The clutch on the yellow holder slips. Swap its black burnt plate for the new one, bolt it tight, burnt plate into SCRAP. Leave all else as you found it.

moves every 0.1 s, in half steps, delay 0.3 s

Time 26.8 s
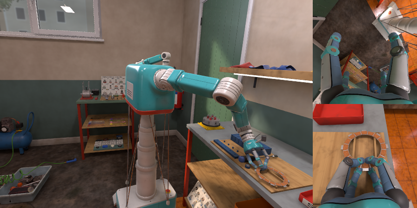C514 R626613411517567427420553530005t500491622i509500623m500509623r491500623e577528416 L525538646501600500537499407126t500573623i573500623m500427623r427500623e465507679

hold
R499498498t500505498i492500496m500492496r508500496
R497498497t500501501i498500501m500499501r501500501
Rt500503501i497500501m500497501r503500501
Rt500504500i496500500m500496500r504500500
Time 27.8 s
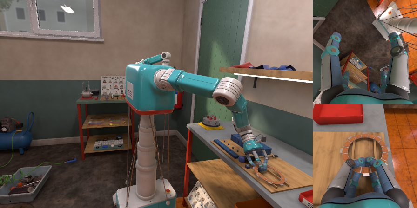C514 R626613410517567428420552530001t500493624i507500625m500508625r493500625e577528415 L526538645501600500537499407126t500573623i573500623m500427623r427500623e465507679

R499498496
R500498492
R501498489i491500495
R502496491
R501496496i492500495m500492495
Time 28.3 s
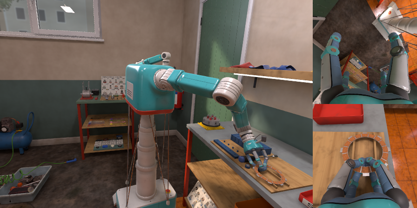C514 R626613410517567428420552530001t500493624i507500625m500507625r493500625e577528415 L526538645501600500537499407126t500573623i573500623m500427623r427500623e465507679

hold
hold
R499498496t500504497i494500496m500494496r506500496
R500498494t500497498i501500498m500502498r498500497
R502498491t500489499i511500499m500511499r489500499
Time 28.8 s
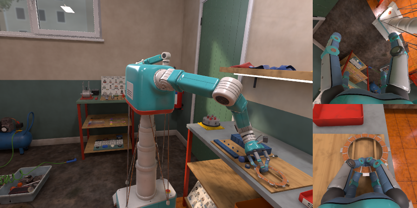C514 R627613409517567428420552530001t500493624i507500624m500507624r493500625e577527415 L526538645501600500537499407126t500573623i573500623m500427623r427500623e465507679

R502498491t500487499i514500499m500514499r486500499
R502498491m500512500
R502498491t500495500
R499498490
R499500488m500502501
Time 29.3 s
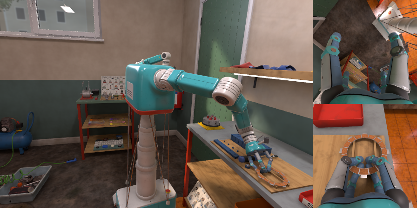C514 R627613407517567428420552530024t500481623i518500623m500518622r482500623e576527415 L526538645501600500537499407126t500573623i573500623m500427623r427500623e465507679

R498500486m500502501r498500501
R499500484
Rm500503501
hold
Rm500504502r497500502
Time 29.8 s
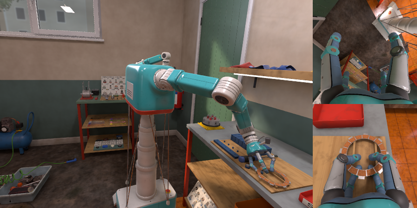C514 R628613406517567428420552530027t500479623i521500623m500519622r481500622e576527414 L525538646501600500537499407126t500573623i573500623m500427623r427500623e465507679

hold
R497500490r496500502
R497500497
R495500504
R493500512m500505502r495500502
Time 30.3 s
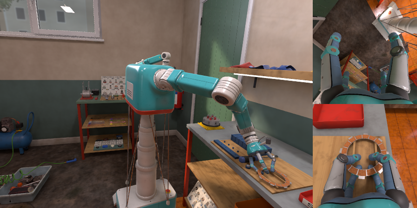C514 R628613405517567428420552530027t500479623i521500623m500519623r481500623e576527414 L525538646501600500537499407126t500573623i573500623m500427623r427500623e465507679

R490500522
R491502527r495500501
R491504527
R493506527
R492506521m500507500
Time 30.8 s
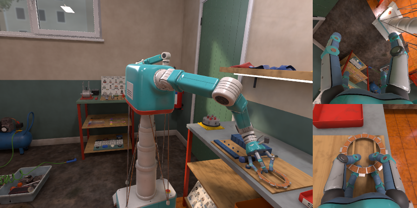C514 R627613408517567427420553530027t500479623i521500623m500520624r479500624e577527415 L525538646501600500537499407126t500573623i573500623m500427623r427500623e465507679

R492504515m500508501r497500501
Rm500509501
Rm500510502
Rm500511502
Rm500512502
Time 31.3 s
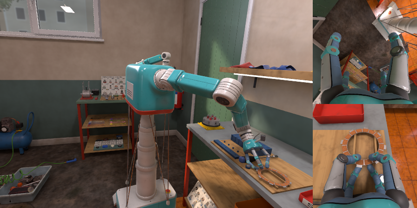C514 R626613412517567427421553530024t500479623i521500623m500517622r479500623e578528416 L526538646501600500537499407126t500573623i573500623m500427623r427500623e465507679

R494502508
R494498514m500513503
R495494518m500513503
R496490516m500512503r499500500
R496480514r502500499
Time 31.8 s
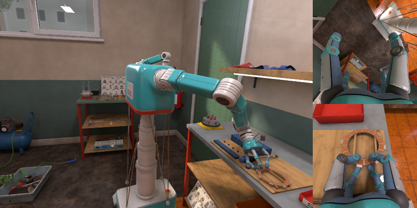C514 R626613413517567428420553530026t500479623i521500623m500518622r478500624e578528416 L526538645501600500537499407126t500573623i573500623m500427623r427500623e465507679

R495468512m500506501r503500499
R498454507m500497499
R497446505m500492498
R497450505m500492498
R499460504m500494499
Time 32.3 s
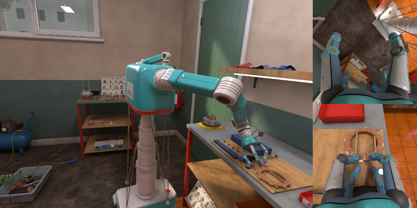C514 R626607417517567428420552530037t500479623i521500623m500530625r478500623e577525415 L526538645501600500537499407126t500573623i573500623m500427623r427500623e465507679

R501476502
R500490500
hold
hold
R496496530506504498500t500503500i497500500m500496500r504500500
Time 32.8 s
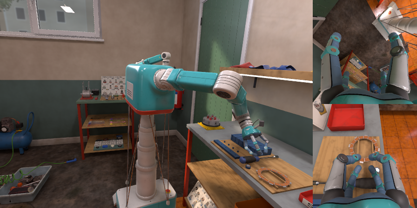C514 R626597418517567428420552530028t500479623i521500623m500521623r479500623e576520414 L526538645501600500537499407126t500573623i573500623m500427623r427500623e465507679

R495492564512508497500t500504500i496500500m500495500r505500500
R496490587515510496500t500504500i496500500m500495500r505500500e529506527
R493488598517512495500t500504500i496500500m500496500r504500500
R492488602519514494500t500502499i497500499m500496498r504500498
R492488604519514494500t500505498i492500497m500491496r509500496
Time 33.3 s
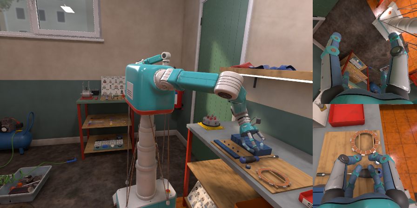C514 R625596433515573433424551539020t500483623i518500623m500516623r483500623e579521417 L526538646501600500537500407126t500573623i573500623m500427623r427500623e465508679

R492488604519514494500t500501500i499500499m500498499r502500499
R493490606520514496500t500503499i495500498m500496498r505500498
R492490604520514496500t500505498i493500497m500493497r507500497
R492488604519514494500t500499501i502500502m500504502r496500502
R492488604519514494500t500499501i501500501m500501501r499500501
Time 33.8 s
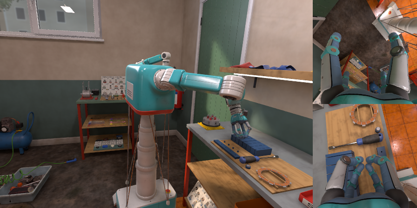C514 R623594459511583445432547556011t500486622i513500621m500511621r489500621e588526428 L526538646501600500537499407126t500573623i573500623m500427623r427500623e465508679

R492488604519514494500t500496502i505500503m500506503r494500503e527514557
R492488604520514496500e526510561
R493488606520514496500
R493490606518514499500e524502568
R492490604519516501500e520496571
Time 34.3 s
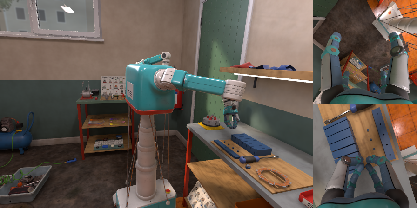C514 R622592489508591459443538573013t500486623i514500623m500513622r487500623e596530443 L526538646501600500537499407126t500573623i573500623m500427623r427500623e465507679

R492488602517516501500r499500500e516500570
R492488604518516499500
R492490604518516499500
R492488604519516501500
R492488602519516501500
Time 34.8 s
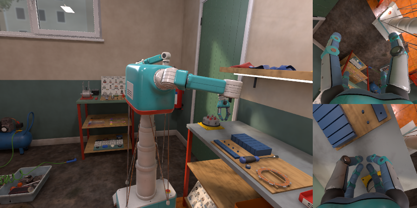C514 R620589522504597476456523587015t500485623i514500623m500514623r485500623e601531463 L526538645501600500537500407126t500573623i573500623m500427623r427500623e465508679

R492488602517516501500
R492490602516516499500
R491490600518514499500
R492490588516512499500
R493492569513510501500
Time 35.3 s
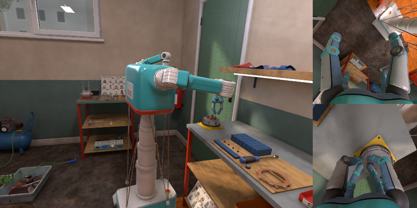C514 R619587548500600490469509595015t500485623i514500623m500514623r485500623e601533483 L526538646501600500537500407126t500573623i573500623m500427623r427500623e465507679

R496492538508506500500
R499496511
hold
R499498498
hold
